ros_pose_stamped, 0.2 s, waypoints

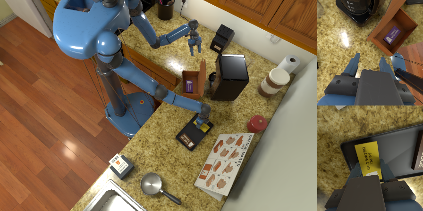R 689 -260 33, 9 -6 -99, -52 -85 0, 55. L 545 273 186, 30 -37 -88, -75 -66 2, 60. Base. Camera 476 -874 1458, -8 44 -90, 97 22 2
right_pose: {position: {x: 0.6886, y: -0.2603, z: 0.0333}, orientation: {x: 0.961, y: -0.270, z: 0.051, w: 0.016}}
right_gripper: {position: 0.0551}
left_pose: {position: {x: 0.5449, y: 0.2731, z: 0.1860}, orientation: {x: 0.884, y: -0.399, z: 0.219, w: 0.110}}
left_gripper: {position: 0.0601}
base: {forward: 0.0000, left: 0.0000, turn_left: 0.000}

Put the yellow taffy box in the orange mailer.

right_pose: {position: {x: 0.6772, y: -0.2562, z: 0.0829}, orientation: {x: 0.955, y: -0.291, z: 0.053, w: 0.009}}
right_gripper: {position: 0.0528}
left_pose: {position: {x: 0.5442, y: 0.2731, z: 0.1863}, orientation: {x: 0.884, y: -0.399, z: 0.219, w: 0.110}}
